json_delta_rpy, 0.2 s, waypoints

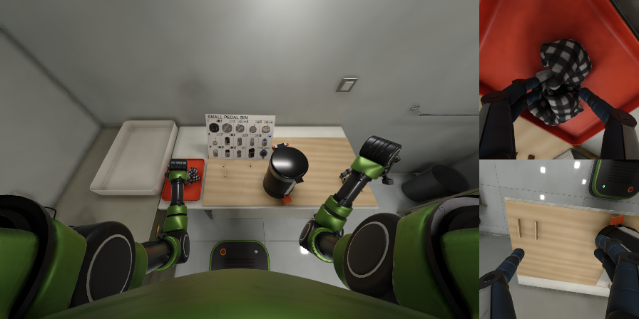R 402 -500 1156, 6 -7 -100, -20 98 -8, 109, tips 0 -64 146, 12 62 147, -12 63 147. L 529 328 887, 0 0 -100, 82 57 0, 61, tips 0 40 146, 12 -38 147, -12 -38 147. Base. Head 0 58. Camera 102 -1 1762, 53 0 -85, 0 -100 0

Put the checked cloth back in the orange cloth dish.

{"right": {"position": {"x": -0.1, "y": -0.1, "z": 0.0}, "thumb": {"thumb_x": 0.0, "thumb_y": 0.1, "thumb_z": 0.2}, "index": {"index_x": 0.0, "index_y": 0.0, "index_z": 0.1}, "middle": {"middle_x": 0.0, "middle_y": 0.4, "middle_z": -0.1}}, "left": {"position": {"x": 0.0, "y": 0.7, "z": 2.9}, "thumb": {"thumb_x": 0.0, "thumb_y": -0.2, "thumb_z": 0.3}, "index": {"index_x": 0.0, "index_y": 0.1, "index_z": 0.0}, "middle": {"middle_x": 0.0, "middle_y": -0.1, "middle_z": 0.0}}}
